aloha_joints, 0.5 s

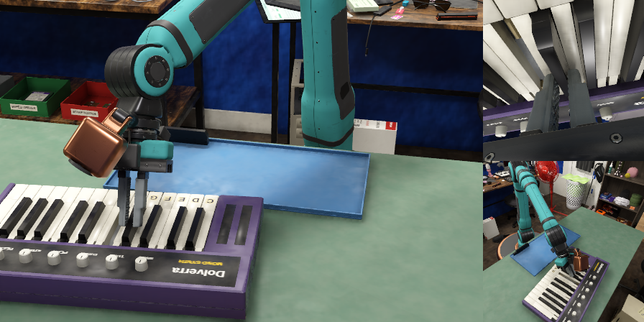R joints 15 4 104 19 47 -38, 767 -138 61, 48 11 -87, -23 97 0, 11. Camera 1556 345 660, -82 -31 -48, -35 94 -1
[0.265, 0.062, 1.817, 0.325, 0.822, -0.667, 0.10]

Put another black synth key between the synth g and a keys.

[0.279, 0.043, 1.842, 0.405, 0.771, -0.727, 0.00]
